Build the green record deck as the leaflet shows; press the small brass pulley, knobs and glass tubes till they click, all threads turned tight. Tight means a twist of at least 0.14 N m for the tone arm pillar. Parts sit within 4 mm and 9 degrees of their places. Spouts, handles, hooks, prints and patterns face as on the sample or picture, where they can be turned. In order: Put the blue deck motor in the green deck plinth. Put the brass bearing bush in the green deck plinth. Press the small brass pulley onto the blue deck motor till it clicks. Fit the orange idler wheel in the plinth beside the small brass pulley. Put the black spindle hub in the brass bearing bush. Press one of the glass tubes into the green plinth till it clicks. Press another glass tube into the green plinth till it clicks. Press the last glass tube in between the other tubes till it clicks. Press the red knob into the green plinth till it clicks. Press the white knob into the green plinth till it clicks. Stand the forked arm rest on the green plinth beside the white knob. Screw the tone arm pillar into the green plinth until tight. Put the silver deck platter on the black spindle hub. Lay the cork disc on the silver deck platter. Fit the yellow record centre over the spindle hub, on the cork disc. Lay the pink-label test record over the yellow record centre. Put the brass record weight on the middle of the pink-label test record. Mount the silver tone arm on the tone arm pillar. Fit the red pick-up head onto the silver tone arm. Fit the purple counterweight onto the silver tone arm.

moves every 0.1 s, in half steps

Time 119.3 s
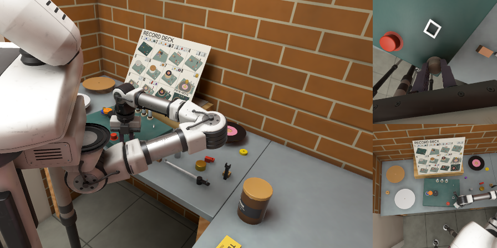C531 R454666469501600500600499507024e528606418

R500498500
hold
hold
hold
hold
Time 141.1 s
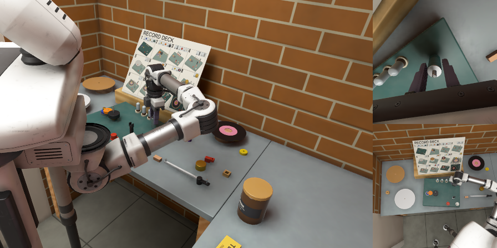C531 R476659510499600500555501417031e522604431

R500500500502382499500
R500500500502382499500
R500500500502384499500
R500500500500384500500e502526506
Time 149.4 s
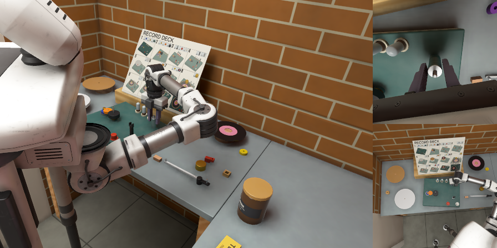C531 R476659510499600500590501457031e522607432

R500500500502390499500
R500500500500388500500
R500500500500388500500
R500500500500390500500e504526502
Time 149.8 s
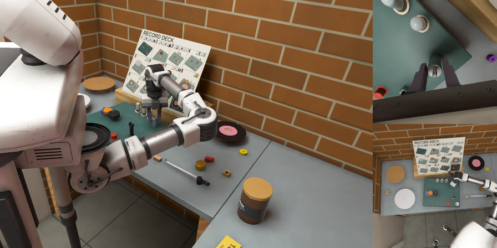C531 R476659510499600500594501533031e523611433

R500500500502390499500
R500500500500390500500
R500500500500388500500
R500500500500388500500
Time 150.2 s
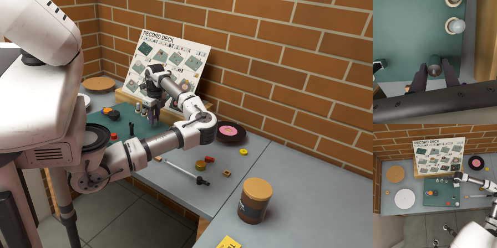C531 R476659510499600500544500590031e523615433

R500500500500388500500
R500500500500390500500
R500500500500390500500e498494501
R500502500502390499500e500490497
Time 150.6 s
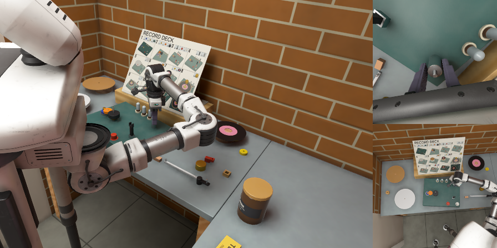C531 R476659510499600500469500595031e523616434

R500500500502390499500
R500500500500388500500
R500500500500388500500
R500500500500390500500
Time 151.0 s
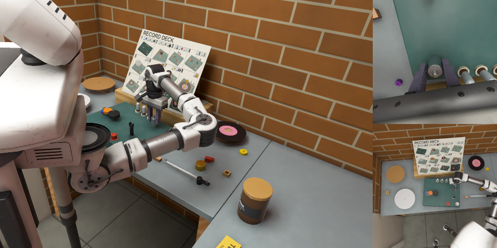C531 R476659510499600500411499546031e523617434

R500500500500390500500
R498500501500388500500
R498500501500392500500
R500500500500424500500
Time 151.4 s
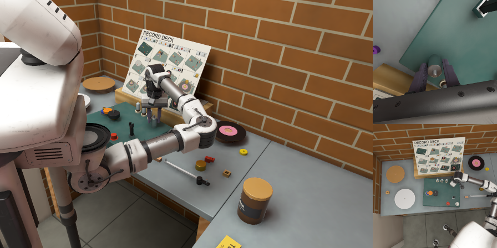C531 R476659510499600500404499473031e523619434

R500500500500466500500
hold
R500500500500500500489
hold
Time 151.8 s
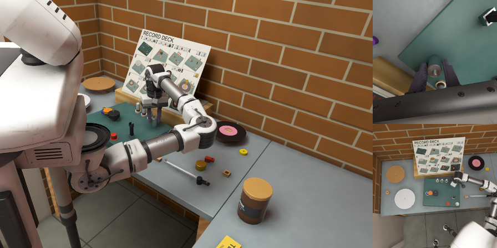C531 R476659510499600500406499466031e523619434

hold
hold
R500500500500502500500
R500500500500534500500
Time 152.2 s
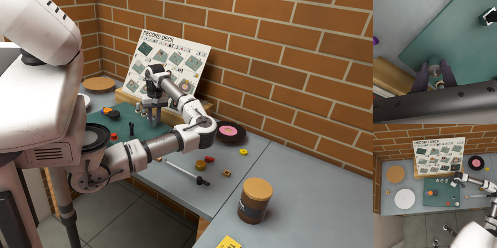C531 R476659510499600500405499468025e523619434

R500500500500576500493e499472496
R500500500500604500504e500458490
R500500500500610500500
R502500499500612500500
